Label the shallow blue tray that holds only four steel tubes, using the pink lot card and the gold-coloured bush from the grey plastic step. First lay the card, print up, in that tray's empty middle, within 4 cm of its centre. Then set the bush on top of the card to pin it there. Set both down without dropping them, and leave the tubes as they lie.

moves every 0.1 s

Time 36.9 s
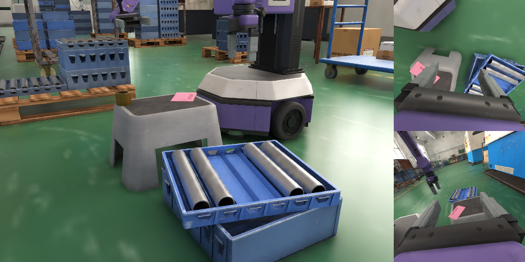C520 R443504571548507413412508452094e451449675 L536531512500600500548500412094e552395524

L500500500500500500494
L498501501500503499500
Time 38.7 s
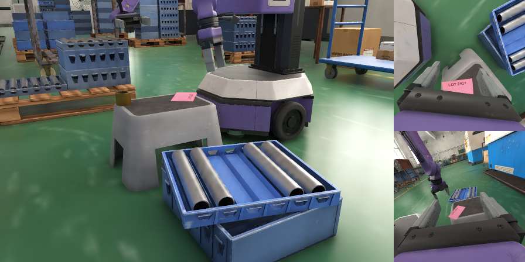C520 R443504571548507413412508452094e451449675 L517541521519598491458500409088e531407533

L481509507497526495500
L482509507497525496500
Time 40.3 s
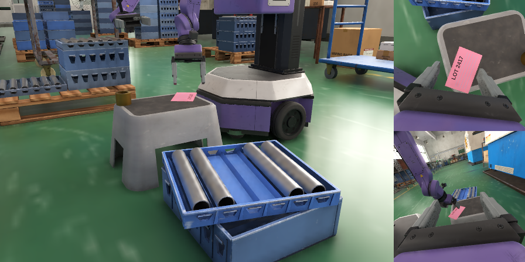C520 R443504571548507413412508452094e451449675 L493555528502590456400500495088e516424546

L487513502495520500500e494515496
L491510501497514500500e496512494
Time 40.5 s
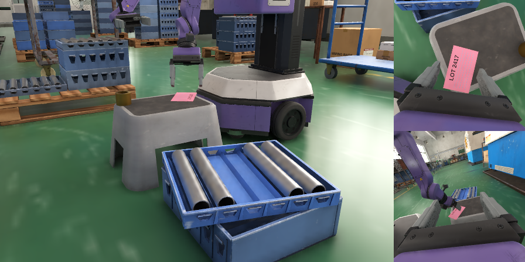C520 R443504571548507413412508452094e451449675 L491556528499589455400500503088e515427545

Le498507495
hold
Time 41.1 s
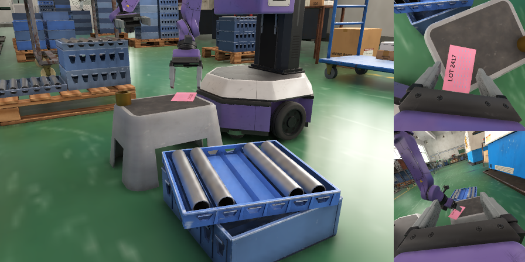C520 R443504571548507413412508452094e451449675 L490558528496588454401500510084e514429544

L497513491e497514482
L496517490e497518477
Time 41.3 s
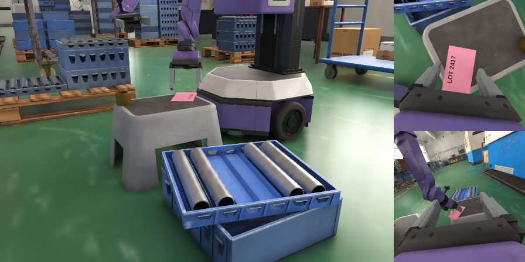C520 R443504571548507413412508452094e451449675 L489560527495588454401500511084e514430542

L497518491e497520479
L498515494e498517483
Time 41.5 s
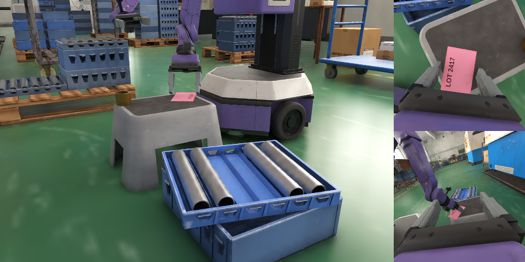C520 R443504571548507413412508452094e451449675 L489563526495588454401501511084e513433538

L499510496500499501500e499513487
L500506499e500507491
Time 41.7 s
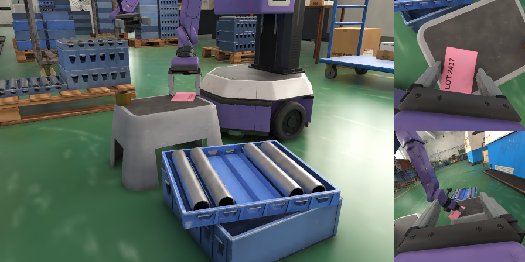C520 R443504571548507413412508452094e451449675 L489564525495588454401500511084e513436536

hold
L500501500500500500500
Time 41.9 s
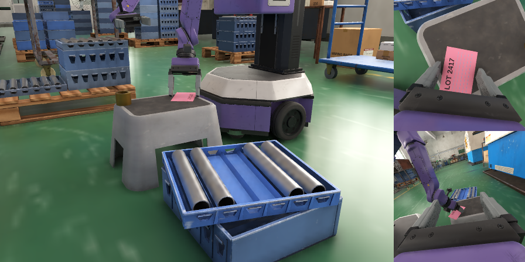C520 R443504571548507413412508452094e451449675 L489565525495588453401500510084e513436535

hold
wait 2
L500500500e501501496
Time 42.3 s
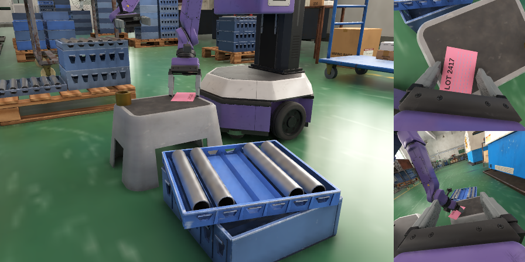C520 R443504571548507413412508452094e451449675 L489565525495588454401500510084e513437535

Le501502494
hold
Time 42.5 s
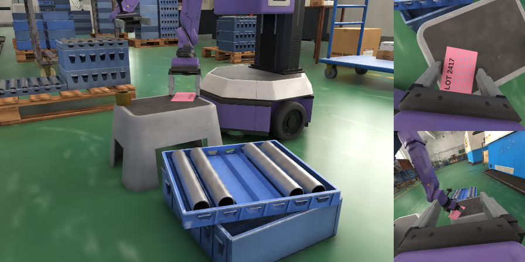C520 R443504571548507413412508452094e451449675 L489565525495588454401500510084e513437534

hold
hold
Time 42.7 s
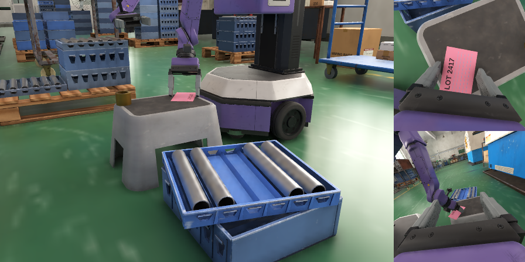C520 R443504571548507413412508452094e451449675 L489565525495588454401500510084e514437533

hold
L500500500500500500497
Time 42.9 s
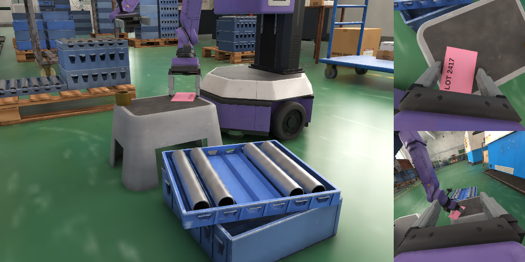C520 R443504571548507413412508452094e451449675 L489565525495588454401500510084e514437533

hold
L500500500500500500497
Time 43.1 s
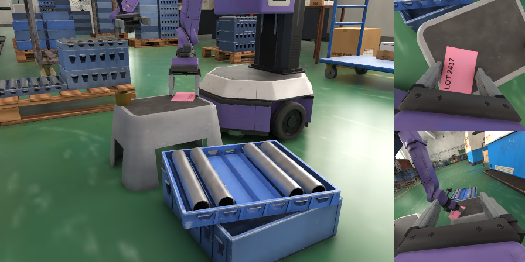C520 R443504571548507413412508452094e451449675 L489565525495588454401500510078e514437533

hold
L500500500500500500497
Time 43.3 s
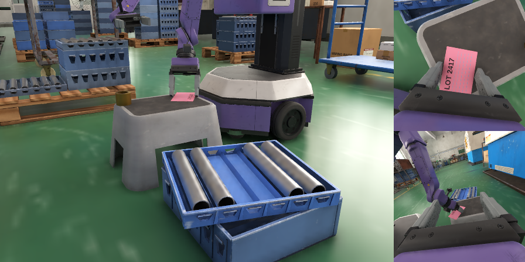C520 R443504571548507413412508452094e451449675 L489565525495588454401500510076e514437533

hold
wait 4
L501493498
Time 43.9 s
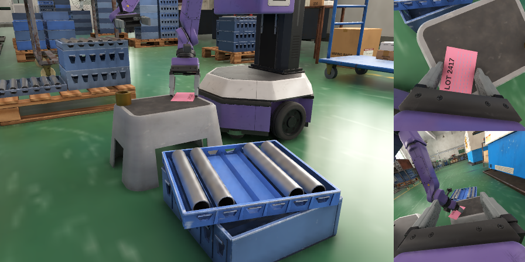C520 R443504571548507413412508452094e451449675 L489565525495588454401500510076e514437533

L503487494
L507480483e510480487
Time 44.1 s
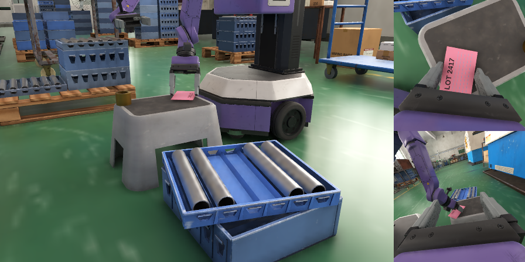C520 R443504571548507413412508452094e451449675 L489562524495588454401500510076e514436533

L512478471e514477480
L517478455500499500500e519476472
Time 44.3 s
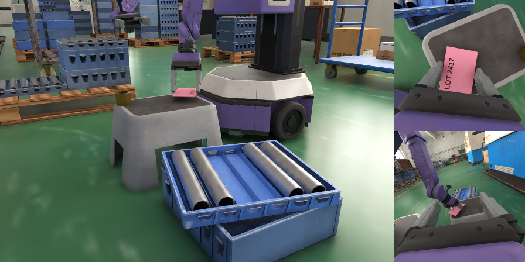C520 R443504571548507413412508452094e451449675 L491559520495588454401500510076e516432531

L522480443e523477467
L525483435e526480464
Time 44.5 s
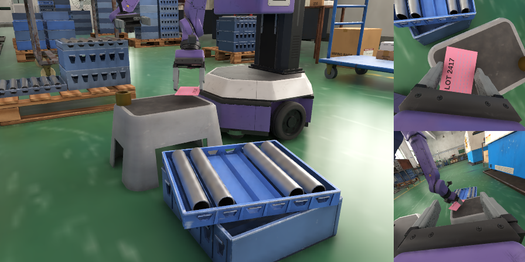C520 R443504571548507413413508452094e451449675 L494556511495588454400500510076e519428526

L527486431500499500500e527484463
L528490429e528488462
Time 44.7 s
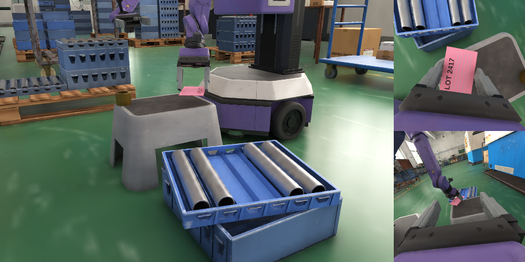C520 R443504571548507413412508452094e451449675 L498554500495589454400500509076e523425520

L528493429e528492463
L529497429500499499500e529497463
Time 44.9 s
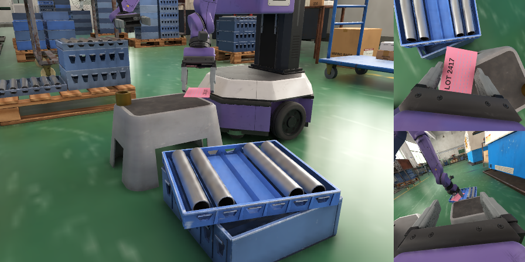C520 R443504571548507413412508452094e451449675 L502553489495589454400500509076e528424514

L528499429
L528502429
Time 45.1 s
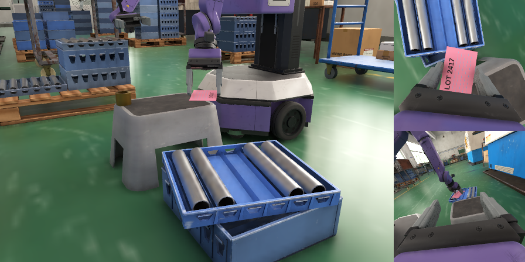C520 R443504571548507413412508452094e451449675 L507553479496589454400500509076e532424509

L527504429499499500500
L528508429
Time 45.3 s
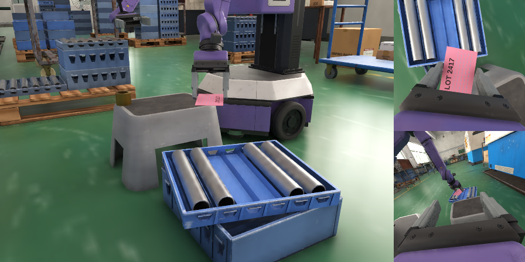C520 R443504571548507413412508452094e451449675 L511553468496589454400500508076e536425504

L528511429499499500500e522517472
L528515430
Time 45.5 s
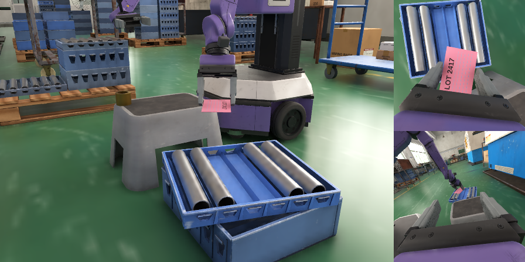C520 R443504571548507413412508452094e451449675 L515555457497588454400500508076e539427500

L527519431500499500500
L526525434
